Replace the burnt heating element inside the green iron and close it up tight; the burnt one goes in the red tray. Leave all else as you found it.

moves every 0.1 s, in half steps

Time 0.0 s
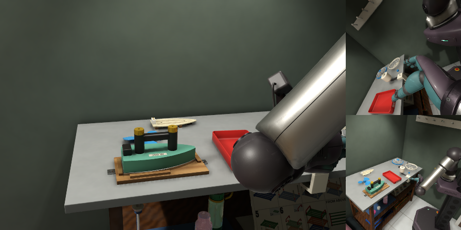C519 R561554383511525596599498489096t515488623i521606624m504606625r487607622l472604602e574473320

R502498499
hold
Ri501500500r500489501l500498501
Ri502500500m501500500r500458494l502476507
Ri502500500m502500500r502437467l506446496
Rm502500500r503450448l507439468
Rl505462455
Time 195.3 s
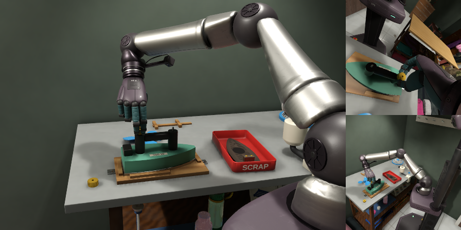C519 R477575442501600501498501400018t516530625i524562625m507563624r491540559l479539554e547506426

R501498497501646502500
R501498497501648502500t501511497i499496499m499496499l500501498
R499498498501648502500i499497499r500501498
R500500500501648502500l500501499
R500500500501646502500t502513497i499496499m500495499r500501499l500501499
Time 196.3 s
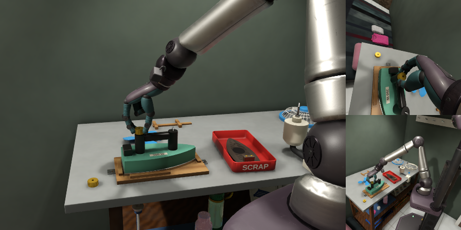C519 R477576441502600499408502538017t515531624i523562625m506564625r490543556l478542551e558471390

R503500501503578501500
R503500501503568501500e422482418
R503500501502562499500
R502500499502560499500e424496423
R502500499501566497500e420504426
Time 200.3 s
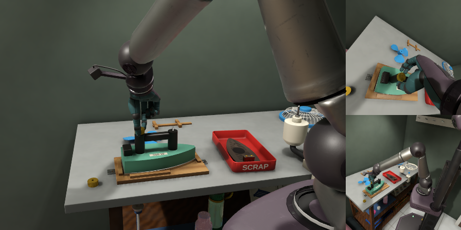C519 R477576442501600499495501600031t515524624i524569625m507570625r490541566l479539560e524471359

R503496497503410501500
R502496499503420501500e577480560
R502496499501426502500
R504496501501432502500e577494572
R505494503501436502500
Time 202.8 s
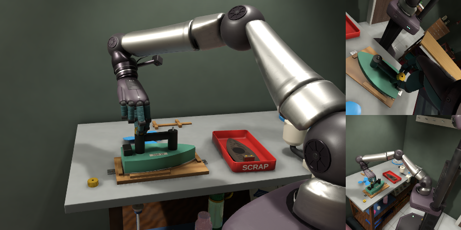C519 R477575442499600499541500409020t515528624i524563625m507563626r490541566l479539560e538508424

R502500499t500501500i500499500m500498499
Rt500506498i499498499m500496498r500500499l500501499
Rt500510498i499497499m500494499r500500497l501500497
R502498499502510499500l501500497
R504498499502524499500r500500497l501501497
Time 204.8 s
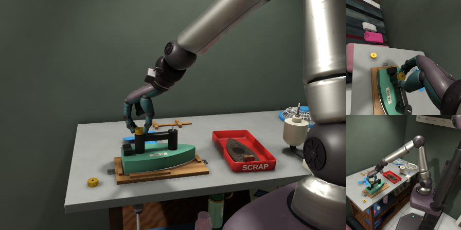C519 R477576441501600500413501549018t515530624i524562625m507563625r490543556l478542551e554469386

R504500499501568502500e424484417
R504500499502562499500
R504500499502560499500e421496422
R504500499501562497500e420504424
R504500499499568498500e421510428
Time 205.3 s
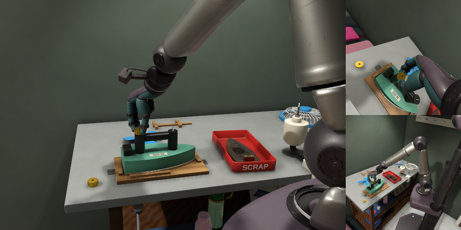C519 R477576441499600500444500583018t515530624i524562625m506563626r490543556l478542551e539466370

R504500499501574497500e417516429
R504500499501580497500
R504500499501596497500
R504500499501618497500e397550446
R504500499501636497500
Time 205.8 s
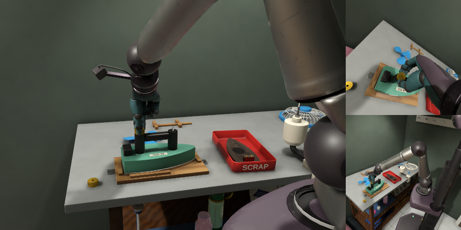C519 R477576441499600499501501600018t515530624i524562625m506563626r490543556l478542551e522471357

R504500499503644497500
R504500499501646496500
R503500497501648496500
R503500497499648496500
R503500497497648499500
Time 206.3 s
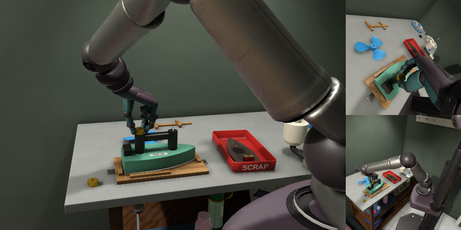C519 R477575442499600501586500551018t514528624i523561625m506562625r490543556l478542551e501487358

R501500497497646499500
R501500496497644499500t502511497i500497499m500495498
R501500496497618499500t501505499i500499499m500498499
R501500497496584499500t500499500i500501500m500501500
R501500497496546499500t500497500i500503500m500502500
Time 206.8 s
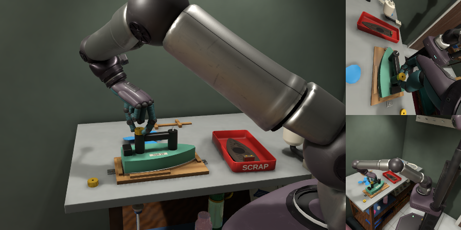C519 R477576442500600502593501463019t514528624i524562625m506564626r490543556l478542551e493502375

Rt501495500i500504500m500504500
Rt501495500i500507500m500506499r500498504l500498503
R503498497500502500500t501498500i500505500r500499503l500499503
R504498499m500502500r500498507l501498506
Rr500499504l501500504
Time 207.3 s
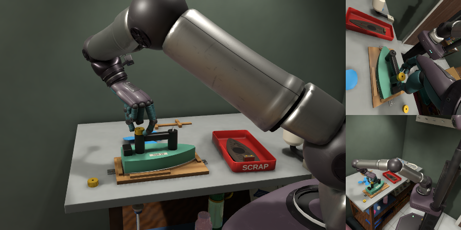C519 R477576441500600501589500455031t514524624i524569625m506570625r490542560l478540554e493503377

Rr500500504l500500503
R502500499500494500500r500500502l500500502
R504498499498482501500r500500502
R503498497498456501500
R503498497500418500500r500499502l500500501
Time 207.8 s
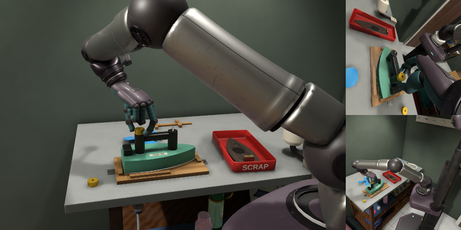C519 R477576442500600500593500463030t515524624i524569625m506570625r490541564l478540558e493502376

R503498497500386500500
R502496499500364500500
R502496499500356500500l501499501
R502496499502352499500
R501498497502352499500
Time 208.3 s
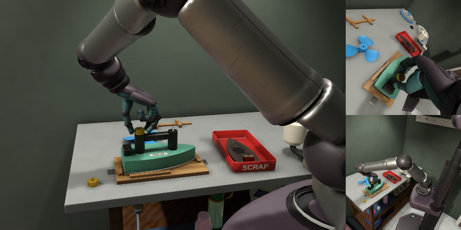C519 R477576442499600499587501549030t515524624i524569625m506570625r490540566l479539560e500488359

R501498497502352499500
R501500497502352499500
R501500496502350499500
R503500495501360502500
R503498495501382502500
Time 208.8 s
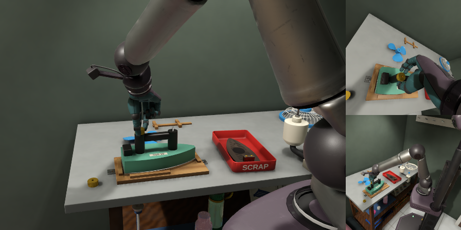C519 R477576442501600499503501600030t515524624i524569625m506570625r490540566l479539560e521472356

R503496497501404502500
R501496497503418501500
R502496499503426501500e580482567
R503494501503430503500e578488570
R504494501501436502500
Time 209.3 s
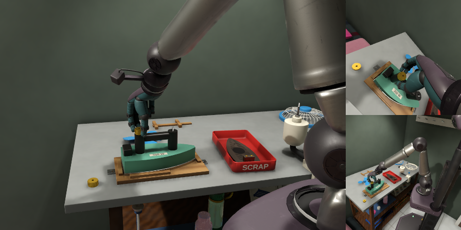C519 R477576441501600500445501584030t515524624i524569625m506570625r490540566l479539560e538467369

R504496501501438502500e580502576
R503496501501440502500
R503496501501434502500e578516581
R502496499499424503500
R502496499499412503500e583538600
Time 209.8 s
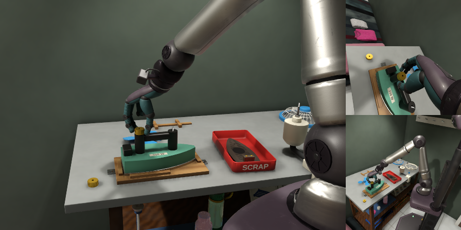C519 R477576441501600500414501551030t515524624i524569625m506570625r490540566l479539560e554468385

R501494502499398503500
R501494502501380504500e563570614
R501496502501366504500
R502498499499356503500
R504498499498354501500
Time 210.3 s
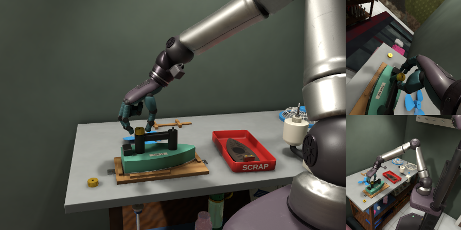C519 R476575441500600501404500471030t515524624i524569625m506570625r490540566l479539560e565482408

R506500500500352500500
R506502500500352500500
R504504499499352498500
R502504499499352498500
R501504497501352496500
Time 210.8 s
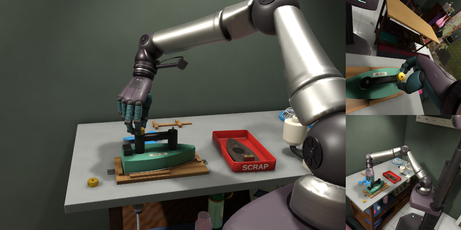C519 R477575442498600500476500403030t515524624i524569625m506570625r490540566l479539560e552501424

R501502497501368496500t500505500i500496500m500495500
R501500497501402496500
R501500497501438496500i500496500m500495500
R503500497501468497500t500504500i500496500m500495500
Rt500499500i500496500m500494500
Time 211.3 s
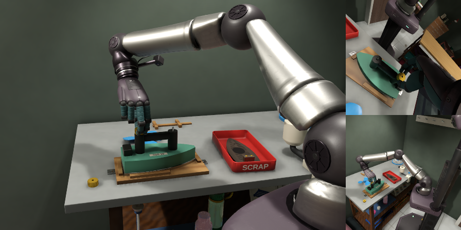C519 R477575441499600500540500408021t515528624i524564625m506564626r490540566l479539560e538508424

Ri500496501m500500499
R502500499i500496500m500501499
Ri500495500
R502500499500502500500t500503499i500498499m500498499
R500500500500514500500t500507499i499496499m500496499r500500498l500500498
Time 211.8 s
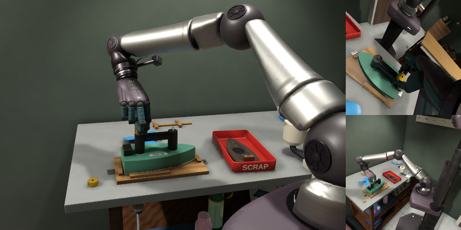C519 R477576441500600500542500409020t515527624i524561626m506564625r490540566l479539560e538508424

R500500500502530499500r500500497
R500500500502566499500t500507499i499496499l501500497
R500500500502602499500t501507498i499495498m500496499r500500497
R500500500500630500500t501508498i499494498m500495498r500500497l501501497
R502498499498642501500t501509498i498493498m500494498r500500497
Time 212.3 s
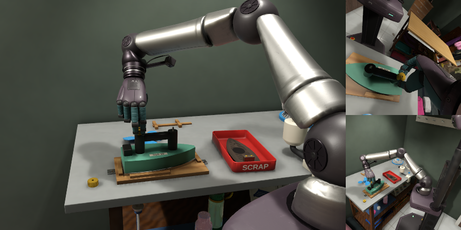C519 R477576441501600501494501400018t515529624i524561626m506563625r490540562l479539556e547504424

R502498499499646503500t501510498r500500497l500500498
R503498501501648502500t502512497i498493498m499493498r500500497l500500498
R503498501501648502500l500500498
R503500501501648502500r500501498l500501498
R503500501501648502500m500494498
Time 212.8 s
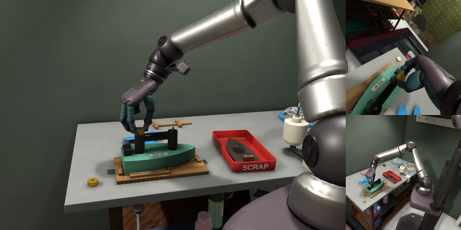C519 R476576441501600500412501453017t515529624i524560626m506562625r491540558l479540552e564486412

R503500501501646502500
R504500501503634501500t501511497m500495498r499501499l500501499
R504500501503618501500t501512497
R504500501503604501500r499501499
R504500501503588501500m500494497r500502499e418464400
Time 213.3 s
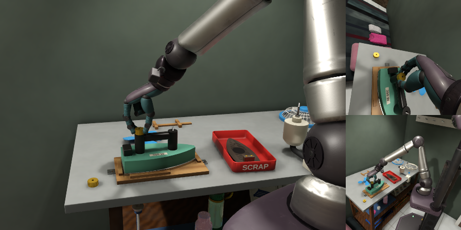C519 R476576441501600500406501535017t514529624i524560626m506562625r490541557l478541551e556470388

R504500499503574501500
R504500499502566499500e422486419
R504500499502560499500
R504500499501560497500
R504500499499564498500e419506423
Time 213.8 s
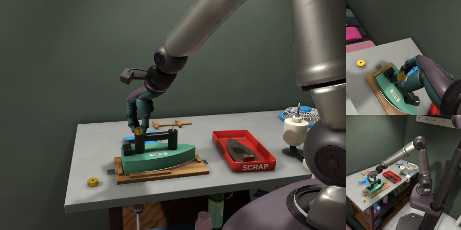C519 R476576442500600500439500580017t515529624i524560626m506563625r490543556l478541551e540466371

R504500499501572497500e420514426
R504500499501576497500
R504500499503584497500
R504500499503604497500
R504500499503624497500e390554450
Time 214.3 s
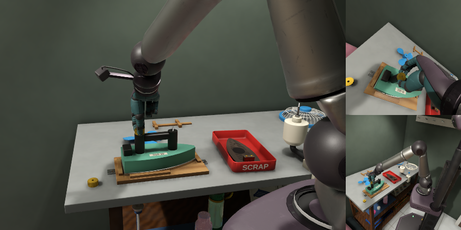C519 R476576442499600499483501599017t514529624i524561626m506563625r490543556l478541551e524470358

R504500499501640497500
R504500499501646497500
R503500497501648497500
R503500497499646498500
R501500496499646498500
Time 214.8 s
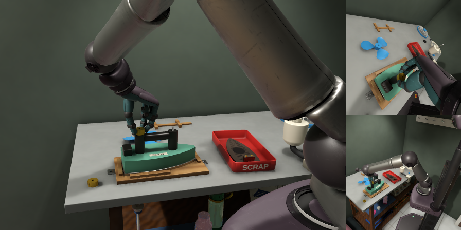C519 R477576442499600501579500561017t514528624i524560626m506562625r490543556l478541551e503485357

R501500496497646499500
R501500496497646499500
R501500496497636499500t502508498i499496499m500496499
R499500496497604499500t501502500i500499500m500499500
R499500498496568499500t500498500i500501500m500501500
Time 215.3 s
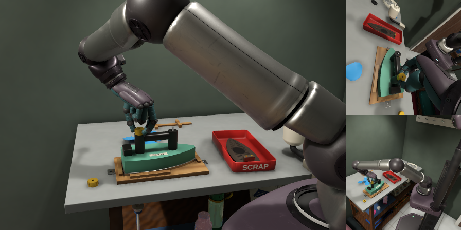C519 R477576442500600502595501469018t514529624i524561626m506563625r490543556l478541551e493501373

R499500498496536499500t500496500i500503500m500503500
Rt500494500i500508500m500505500r500500501l500500501
Rt501497500i499510499m500506500r500498504l500500503
Ri499508499m500503500r500499503l500499503
Ri500502499r500498506l501498505
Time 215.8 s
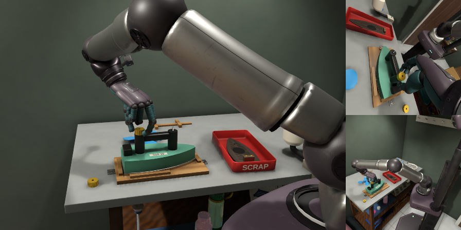C519 R476576442500600500589500455032t514524624i523571625m506570625r490542559l478541553e493503378

Rr500500504l500499503
R504498499500488500500i500498500r500500504l500500503
R506498498501474502500r500500502l500500502
R505496496501440502500r500500502
R506498498501404502500
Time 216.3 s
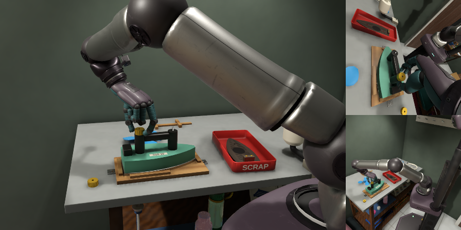C519 R477576442500600500594500467031t514524624i523570625m506569625r490541564l478540558e493501375

R503498497500374500500r500499501l501500501
R501498497502360499500r500499501
R502496499501354497500
R502496499502352499500l500499501
R502498499502350499500
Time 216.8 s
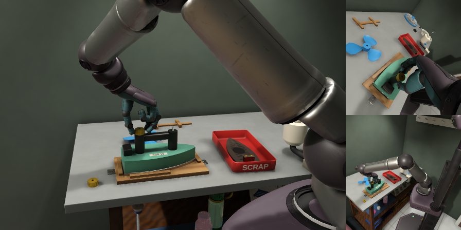C519 R477576442499600500583501556031t514524624i523569625m506569625r490540566l479539559e501486358

R501498497502350499500
R501500496502350499500
R501500496502352499500
R501500496503368501500
R501498496503392501500
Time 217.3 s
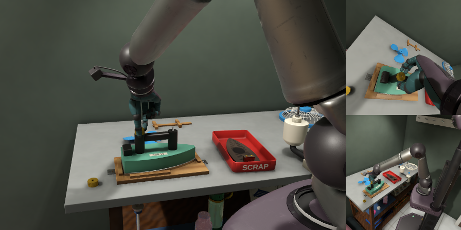C519 R477576442501600499495501600031t514524624i523569625m506569625r490540566l479539560e523471357

R501496497501412502500
R502494499501424502500
R503494501501430502500e580486569
R504494501501434502500
R504496501501438502500e578498570
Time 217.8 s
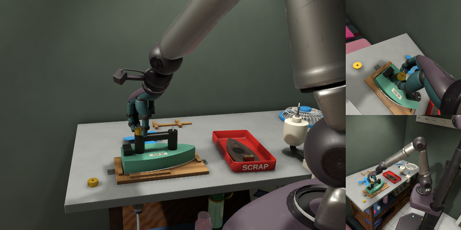C519 R477576441501600499443501582031t514524624i523569625m506569625r490540566l479539560e539467371

R504496501501438502500
R503496501501438502500e576510575
R502496499501430502500
R500496500501420502500e581530592
R500496500501410502500
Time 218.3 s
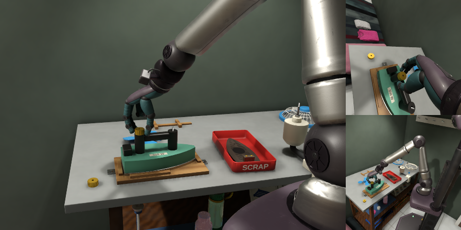C519 R477576441501600500412501548031t514524624i523569625m506569625r490540566l479539560e555469387

R503494501501392502500e574558609
R503494501499376504500
R503496501499362504500
R503498501499356503500
R504500501501352502500e468602604
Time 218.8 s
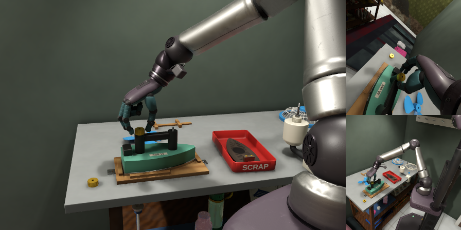C519 R476575441500600500406500465031t514524624i523569625m506569625r490540566l479539560e566484410

R504502499500352500500
R504502499499352498500
R504502499501352497500
R504504499501352497500
R503504497501354497500t501502500i500499500m501498500
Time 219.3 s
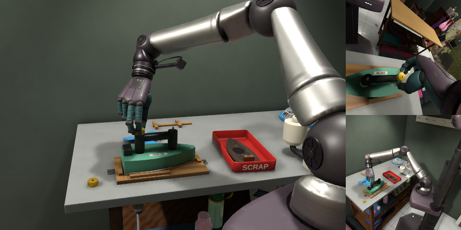C519 R477575442498600501483500402031t514524624i523569625m506569625r490540566l479539560e551502424

R501502497501378496500t501505500i500496500m501495500
R501500497501412496500
R501500497501448496500t500504500i500496500m500495500
Rt500504500i500496500m500495500
R501500497501490497500t500499500i500496500m499500500
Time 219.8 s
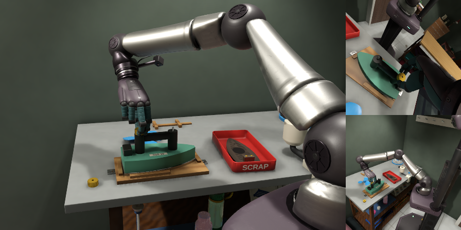C519 R477576441499600500541500409021t516528625i523564625m507563626r490540566l479539560e538508424

Ri500496501
Ri500496500
hold
R502498499500504500500t500506499i500498499m500498499l500500499
R500498500500516500500t500508499i500498499m500497499r500500497l501500498
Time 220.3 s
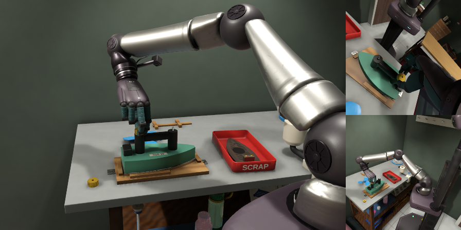C519 R477576441500600500541500409020t516527624i524561626m506564625r490540566l479539559e538508424

R500498500500540500500l501500497
R500498500502574499500i499496499m500497500r500500497
R501498497500606500500t500507498i499495498m500496499r500500497l500500497
R502498499500626500500t501508497i499494498m500495498r500500497
R502498499501634502500t501509498r500500497l501501498
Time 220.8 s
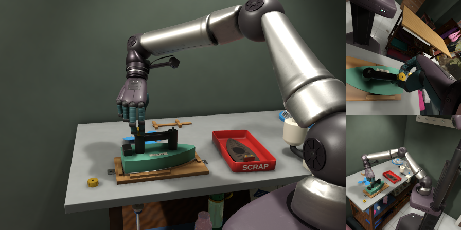C519 R477576441501600501482501402018t515529624i524561625m506562625r490540561l479539555e548503424

R502498499501636502500r500500497l501501498
R502498499501638502500t502510498l500501498
R502498499499638503500t502512497i498493498m500495498r500501498l500500498
R502498499499638503500t502513496l500501498
R502498499501638502500r499501499
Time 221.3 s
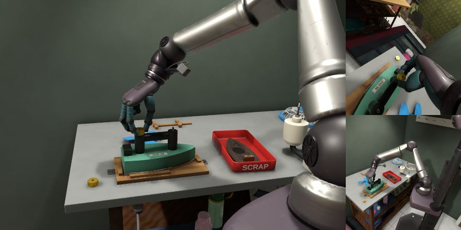C519 R476576441501600500409501459017t515529624i524561625m506562625r491541558l479540552e564487413

R502498499501636502500r499501499l500501499
R502500499503632501500t503512497l500501499
R504500499503626501500
R504498499503606501500m500494498r500501499
R504498499503586501500
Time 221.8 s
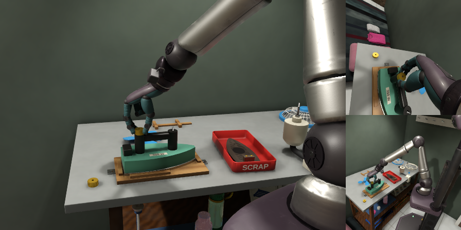C519 R476576441500600500410501543017t515530624i524561625m506563625r490542556l478542551e557470390

R504498499502570499500e428474418
R504500499502562499500
R502500499500560500500e426490425
R502500499500560500500e424496423
R501500497502560499500
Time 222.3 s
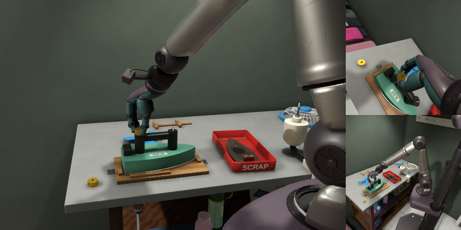C519 R476576441499600499438500578017t516530624i524562625m506563625r490542556l478542551e543467374

R503498497501558497500e425506429
R503498497501560497500e432510437
R504500499501572497500
R502500499501586497500e418528438
R502498499503600497500
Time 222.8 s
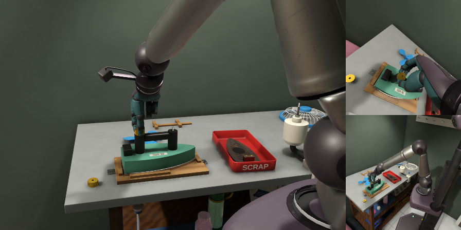C519 R477576441499600499483501599017t516530624i524562626m506563625r490542556l478542551e528469360

R502498499503616497500
R502498499501628497500
R502498499501634497500
R501500497501636497500
R501500497499636498500
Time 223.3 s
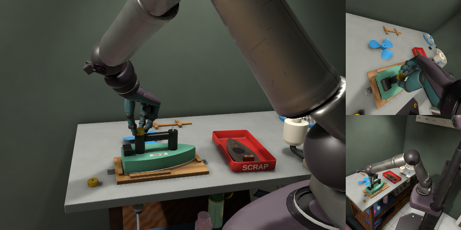C519 R477576442499600501567500574017t516529624i524561625m506562625r490542556l478542551e508481354

R501500497499636498500
R501500497497636499500
R501500497497632499500
R501500496497618499500
R501500496497598499500
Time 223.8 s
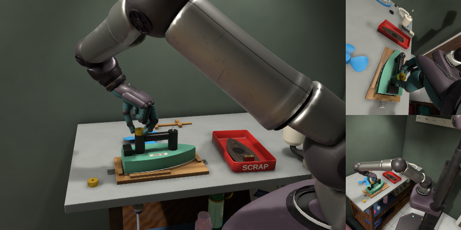C519 R477576442500600501600500492017t514529624i524561625m506563625r490542556l478542551e494497367

R501500496497578499500
R501500497498560501500
R501500497498544501500t506512497r500501500
R501498497498530501500
hold
